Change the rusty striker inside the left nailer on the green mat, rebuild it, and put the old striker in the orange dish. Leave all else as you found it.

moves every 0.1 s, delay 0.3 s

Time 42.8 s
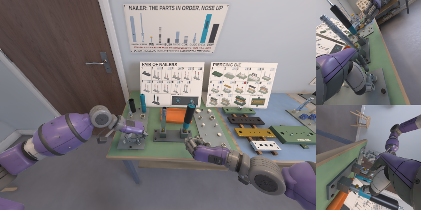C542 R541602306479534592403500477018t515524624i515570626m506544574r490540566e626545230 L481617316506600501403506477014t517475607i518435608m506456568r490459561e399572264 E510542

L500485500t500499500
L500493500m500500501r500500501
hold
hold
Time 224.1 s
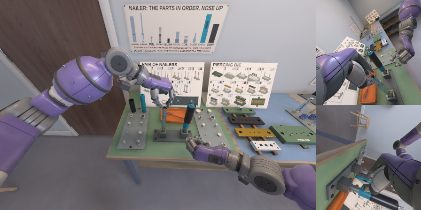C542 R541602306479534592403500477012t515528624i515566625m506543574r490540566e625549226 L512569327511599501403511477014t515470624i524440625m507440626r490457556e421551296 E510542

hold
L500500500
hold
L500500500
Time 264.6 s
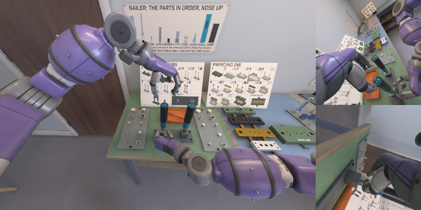C542 R511608317503534594400500503015t515526624i515568626m507543572r490540565e603564260 L511553327505600501403505477051t515486625i524421625m506420625r490459565e424541300 E510542

hold
Rt500502500i500497500
Rt500504500i500494500
hold
Rt500504500i500494500
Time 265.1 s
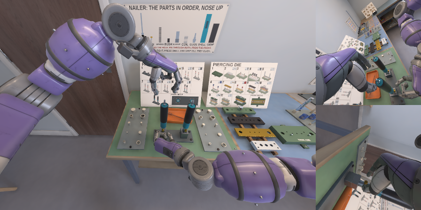C542 R511608316503534594400500503014t515526624i515568626m507544574r490540566e603564260 L511552326505600501403505477050t515486625i524421625m506420625r490460566e424540300 E510542

Rt500503500i501494500
Rt500503500i501494500
Rt500503500i501494500
Rt500504500i501494500
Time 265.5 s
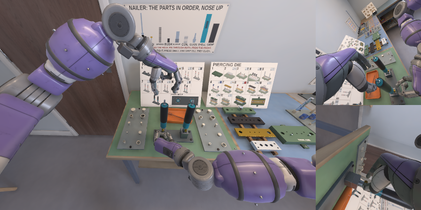C542 R511608316503534594400500503006t515531624i516560626m507544574r490540566e603564260 L512552326505600501403505477050t515486625i524421625m506420625r490460566e424540300 E510542

Rt500504500i501494499
Rt499504500i500495499
Rt500504500
R500500502t500504500
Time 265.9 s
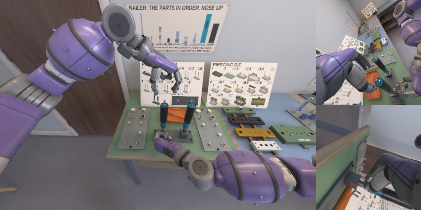C542 R511608316503534594400500503000t515535624i517553626m506544574r490540566e603564260 L512552326505600501403505477050t515486625i524421625m506420625r490460566e424540300 E510542

R500500503t500504500
R500500504t500505500
R500500504t500501500
R500500504t501505498i501495498m500500499r500500499
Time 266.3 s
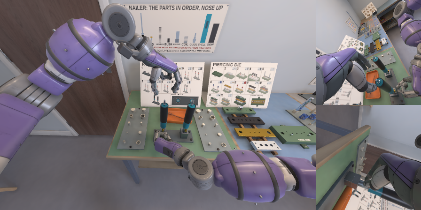C542 R511608317503534594400500503000t515538624i517551625m506544574r490540566e603564260 L511552326505600501403505477050t515486625i524421625m506420625r490460566e424540300 E510542

R500500503i501494498m500500497r500500497
R500500502
Rm500500497r500500497
Rm500500497r500501498
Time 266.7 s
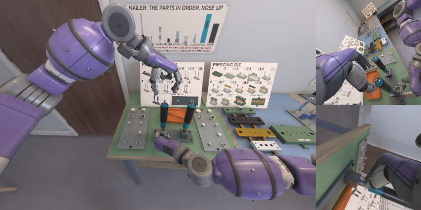C542 R511608318503534594400500503000t515540624i517551625m506544573r490540565e603563260 L511552326505600501403505477050t515486625i524421625m506420625r490460566e424540300 E510542

Rr500501498
hold
Rt500502499i500499499 L498500499
R500500499t500493500i499509501m500500502r500500502 L493498496
R500500498t500483500i499520501m500500505r500499504 L485496491
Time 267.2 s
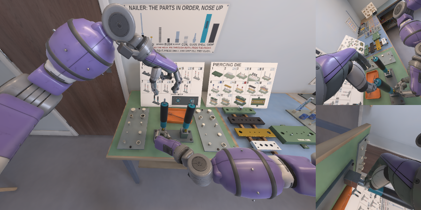C542 R511608319503534594400500503000t515539624i517551625m506544569r490541561e603563260 L511552326505600501403505477050t515486625i524421625m506420625r490460566e424540300 E510542

R500500497t500480500i498523500m500500505r500499505 L474493485e474496487
R501499495t500485500 L466491479e467495482
R504497490 L460489476e463495477
R509493482t500498500i500502500 L460489475e463495474
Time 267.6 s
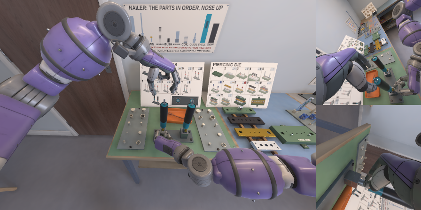C542 R511608318503534594400500503002t515534624i516558626m507544571r490541563e603563260 L509551325505600501403505477050t515486625i524421625m506420625r490460566e422540299 E510542

R516488471 L463490477
R520486464 L470492482
R522485461e524490472 L480495488
R518487467e519490475 L490497494
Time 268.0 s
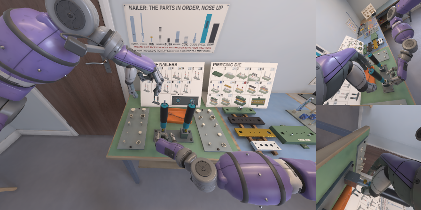C542 R514606312503534594400500503025t515519624i515575625m507544574r490540566e608562255 L491547314505600502403505477050t515486625i524421625m506420625r490460566e404537287 E510542

R513490477e513493480 L496499498
R507495487e507497488
R503499495
hold
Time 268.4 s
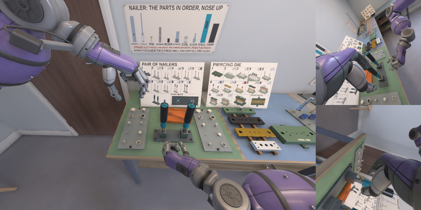C542 R522600298503534594400500503025t515519624i515575625m507544574r490540566e616559245 L484545310505600502403505477050t515486625i524421625m506420625r490460566e399536283 E510542

hold
R500500500
hold
hold
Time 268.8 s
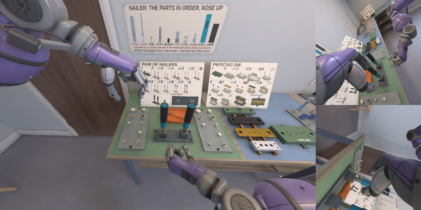C542 R523599296503534594400500503025t515519624i515575625m507544574r490540566e617558243 L484545310505600501403505477050t515486625i524421625m506420625r490460566e399537283 E510542

L500500500500500499500
hold
hold
hold
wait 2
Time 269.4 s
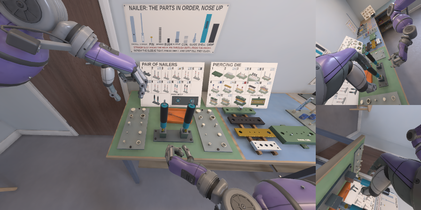C542 R523599296503534594400500503025t515519624i515575625m507544574r490540566e617558243 L484545310506600501403506477050t515486625i524421625m506420625r490460566e399537282 E510542

hold
hold
hold
hold
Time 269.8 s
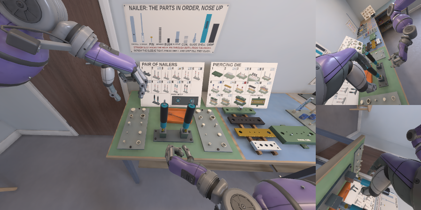C542 R523599296503534594400500503025t515519624i515575625m507544574r490540566e617558243 L484545310506600501403506477050t515486625i524421625m506420625r490460566e399537282 E510542

hold
hold
hold
hold
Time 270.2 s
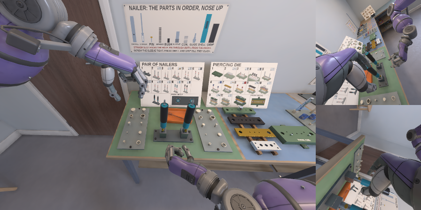C542 R523599296503534594400500503025t515519624i515575625m507544574r490540566e617558243 L484545310506600501403506477050t515486625i524421625m506420625r490460566e399537282 E510542

done
